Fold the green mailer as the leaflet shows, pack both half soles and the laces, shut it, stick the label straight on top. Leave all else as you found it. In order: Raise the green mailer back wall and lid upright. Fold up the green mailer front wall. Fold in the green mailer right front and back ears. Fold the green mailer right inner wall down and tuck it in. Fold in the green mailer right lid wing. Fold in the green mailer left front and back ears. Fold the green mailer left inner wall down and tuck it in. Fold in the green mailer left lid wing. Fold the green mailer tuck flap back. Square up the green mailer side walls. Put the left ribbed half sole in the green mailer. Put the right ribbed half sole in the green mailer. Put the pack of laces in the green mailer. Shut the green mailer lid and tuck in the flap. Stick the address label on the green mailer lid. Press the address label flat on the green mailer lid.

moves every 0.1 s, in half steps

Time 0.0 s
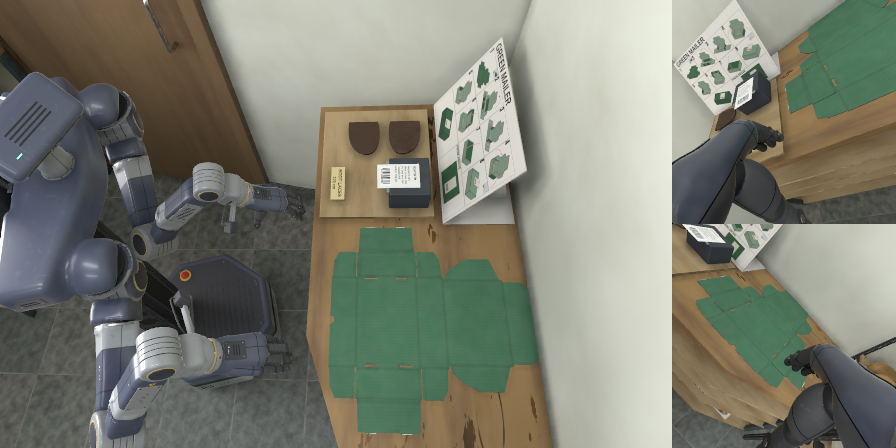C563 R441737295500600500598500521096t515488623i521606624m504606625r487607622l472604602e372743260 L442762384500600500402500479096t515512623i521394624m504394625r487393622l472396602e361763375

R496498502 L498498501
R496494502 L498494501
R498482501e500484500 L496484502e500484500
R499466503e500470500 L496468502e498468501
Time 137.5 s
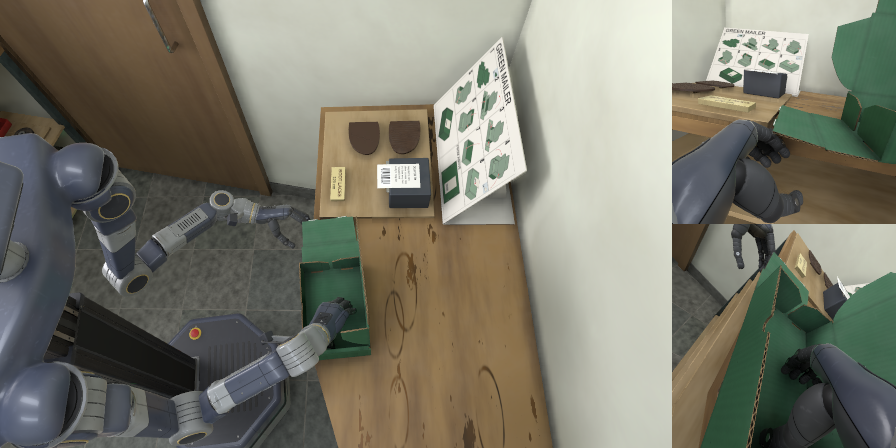C563 R476788322523597496523498597072t515503625i521590625m504590625r487591621l472592608e399768268 L449797390556562445418534455044t515483624i521423625m504423625r488422622l473420609e347767354

L507418495517516506500
L508420481519512506500i500499500
L512424467520510504500
L513428455522510500500
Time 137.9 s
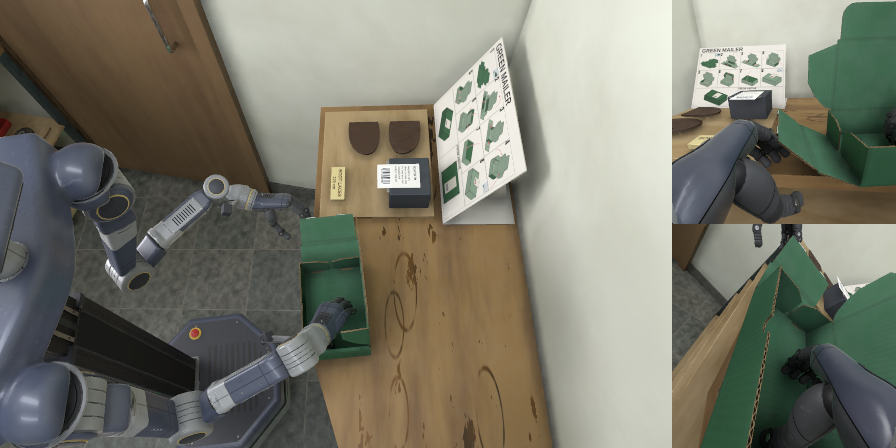C563 R476788322523597496523498597072t515502625i521590625m504590625r487591621l472592608e399768268 L450780387548572450412536468046t515483624i521423625m504422625r488422622l473420609e347768356

Ri501493501 L512448463518508500500i501499500
L508478483
L505496494
L504500498
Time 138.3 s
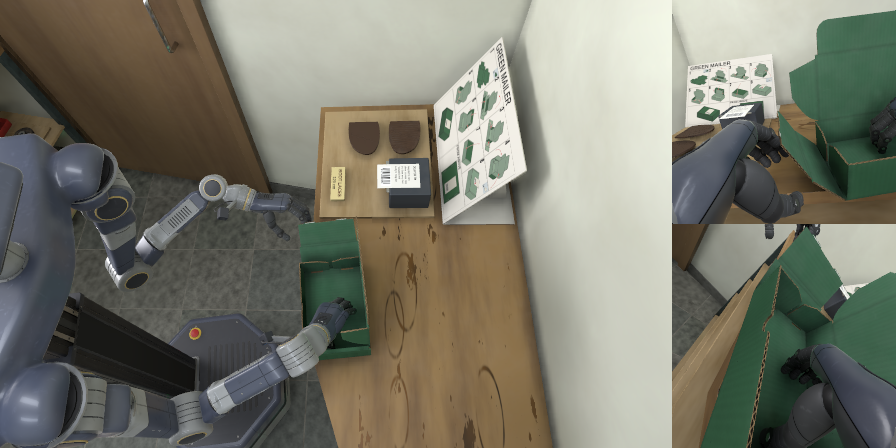C563 R476788322523597496523498597072t515503625i521590626m504590625r487591621l472592608e399768268 L451773382546576454411538474046t515483624i521423625m504422625r488422622l473420609e346768357

Li500499500
hold
L508490485506504501500
L515468457514508500500
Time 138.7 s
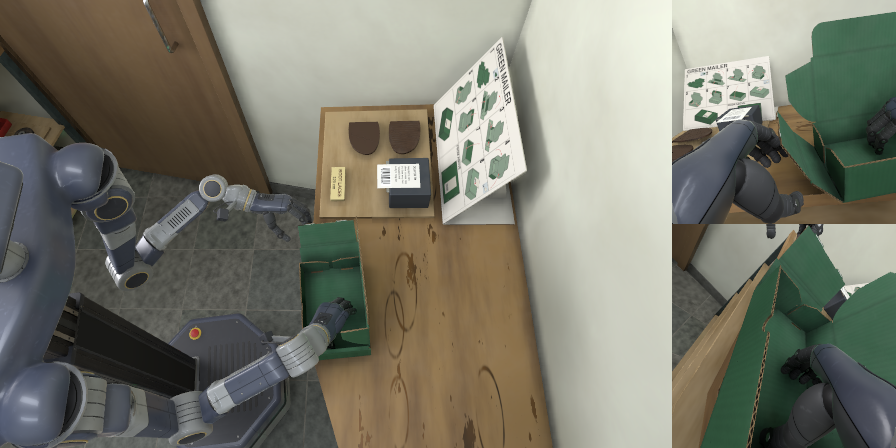C563 R476788322523597497523498597072t515503625i521590626m504590625r487591621l472592608e398768268 L452771380545577456411539478046t515483624i521423625m504422625r488422622l473420609e346768357

L518462442520516498500
L521470440522522498500
Rt507513500i500493500 L522480446520528498500
L521488456518532498500
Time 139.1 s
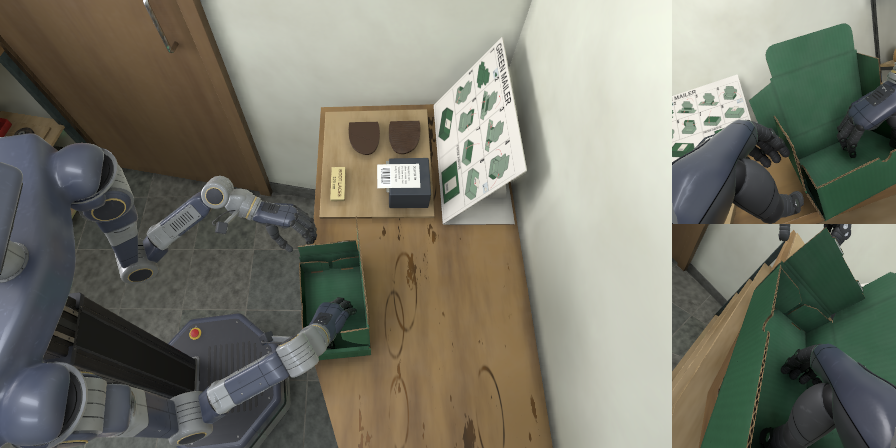C563 R476788322523597496523498597072t515503624i521590625m504590625r487591621l472592608e398768268 L456765368539583461410543501046t515483624i521423625m504422625r488422622l473420609e349770362

L520494468516532498500
L519498476512534497500
L520500484512534497500
L519500490510534497500
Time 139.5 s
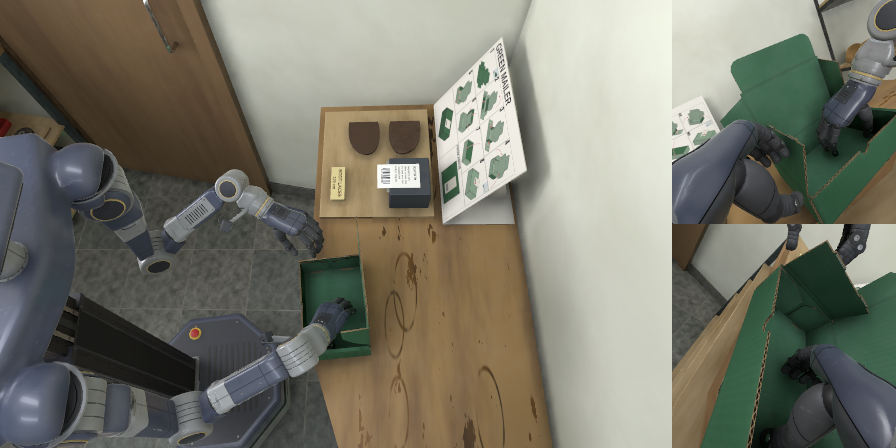C563 R476788322523597496523498597072t515503624i521590625m504590625r487591621l472592608e398768268 L459764363531587461414543528045t515483624i521424625m504422625r488422622l473420609e360771369

L517504492510536497500i501497500
L519504494510536497500
L519506494508536497500
L519506494508536497500e548494535
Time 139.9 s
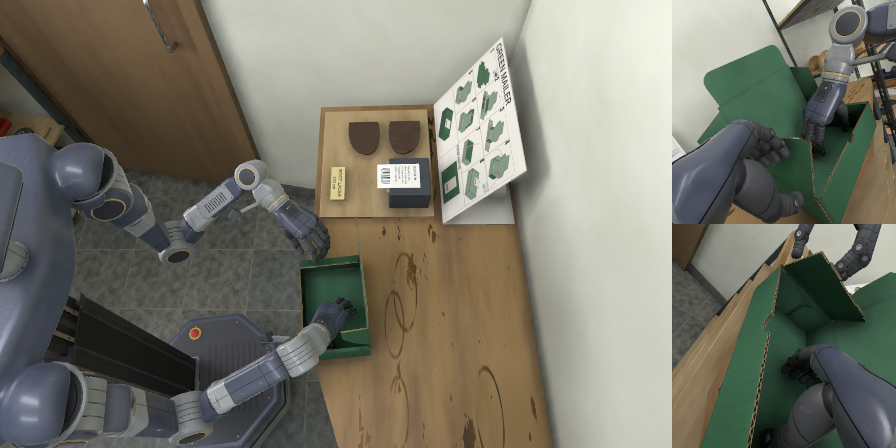C563 R476788322523597496523498597072t515503624i521590625m504590625r487591621l472592608e398768268 L462765362522589460427543554045t515483624i521424625m504422625r488422622l473420609e372771375

L519506494508534497500i500496501
L521508496509534495500i500495501
L521510492509536495500
L521510492509534495500
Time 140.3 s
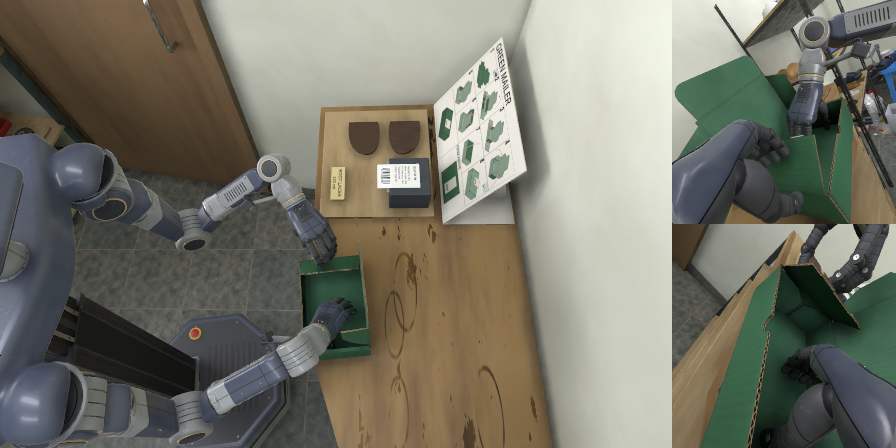C563 R476788322523597496523498597072t515503624i521590625m504590625r487591621l472592608e399768268 L465766361515591460447541574046t515483624i521422626m504422625r488422622l473420609e383768382

L523510492509534495500
Rt507514501 L523512492509534495500
L521516492505534494500i500498500
Ri501494501 L521518492501536494500
